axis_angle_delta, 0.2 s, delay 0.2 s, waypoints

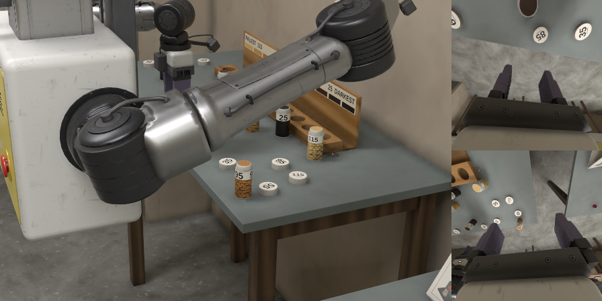R 577 52 1120, 0 0 -100, 0 -100 0, 94. L 341 407 966, 1 0 -100, 0 -100 0, 51. Base. Camera -179 -1073 1518, 36 84 -41, 92 -39 1

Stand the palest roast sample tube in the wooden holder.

right position: 0.0 0.0 0.0
left position: 7.0 -4.1 -1.0; rotation: 0.36 0.91 -0.20 0.7
base: 0.0 0.0 0.0
